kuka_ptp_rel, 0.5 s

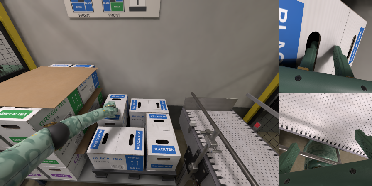R joints 65 144 -43 137 -80 90 -163, 274 -448 645, 0 0 -100, -65 -76 0, 110. L joints 76 30 -69 47 29 -52 -12, 789 412 334, 66 39 -65, 64 17 75, 32. Torso joints 129. Base. Head 17 33. Camera 259 27 896, 80 25 -55, 29 -96 0

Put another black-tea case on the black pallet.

R: PTP_REL {A1 0.04, A2 0.06, A3 0.03, A4 -0.01, A5 0.04, A6 0.05, A7 -0.06}
L: PTP_REL {A1 -2.03, A2 -2.44, A3 -1.16, A4 -1.36, A5 -3.44, A6 0.37, A7 3.57}
L: GRIP(28.0)
